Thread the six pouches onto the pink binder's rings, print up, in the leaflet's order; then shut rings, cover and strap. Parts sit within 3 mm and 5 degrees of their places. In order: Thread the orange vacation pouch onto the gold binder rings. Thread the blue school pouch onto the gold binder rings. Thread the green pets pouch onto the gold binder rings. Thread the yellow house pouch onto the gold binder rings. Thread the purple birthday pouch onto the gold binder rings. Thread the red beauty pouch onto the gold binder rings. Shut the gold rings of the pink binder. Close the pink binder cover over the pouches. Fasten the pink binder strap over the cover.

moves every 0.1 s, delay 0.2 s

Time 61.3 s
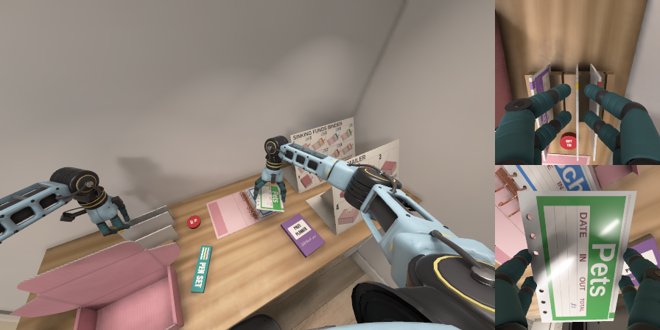C543 R523643360494597476600505498100t519442632i519558632m481558632r481442632e574581313 L390636321499600499453500588014t518515631i519485631m481485631r481515631e381562247

R512496528514479501500
R511498528514480501500
R508510524512482500500
R505522518510484499500
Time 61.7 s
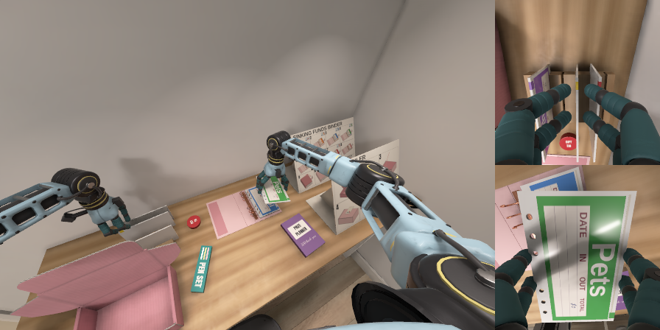C543 R526642370497599490597505523100t519442632i519558632m481558632r481442632e574578314 L390636321499600500453500588014t518515631i519485631m481485631r481515631e380563247

R502530511507488499500
R500529506505491499500
R499521502503495499500
hold
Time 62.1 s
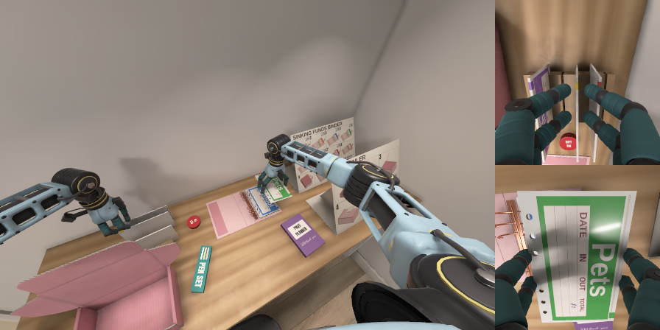C543 R528650375499600499592501538100t519442632i519558632m481558632r481442632e572580314 L390636321499600500453500588014t518515631i519485631m481485631r481515631e380563247

hold
hold
hold
R497502497 L501505499500499499500
R492505495500500500500 L501510499
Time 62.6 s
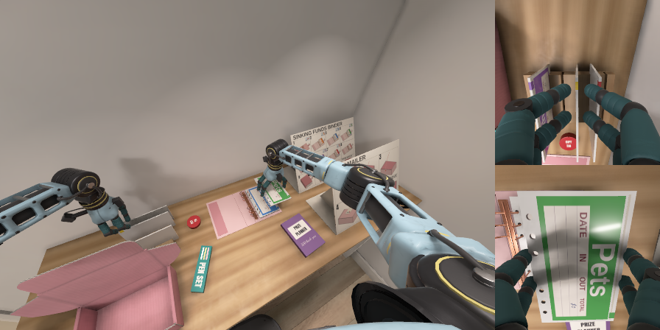C543 R527652376500600500592500540100t519442632i519558632m481558632r481442632e571581314 L390636321499600500453500588014t518515631i519485631m481485631r481515631e380563247

R484511492 L501515498
R478515490499499499500 L501516498
R474518489 L500515498
R475518489 L500514499
